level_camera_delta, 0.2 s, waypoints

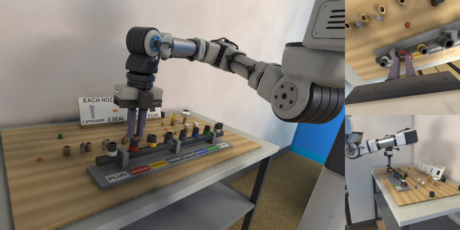R -69 202 493, 0 100 0, 82 0 57, 15. Base. Camera 312, 4 28 96, 99 -14 0

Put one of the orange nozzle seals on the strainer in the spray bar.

R500501500500500500511 B500500500
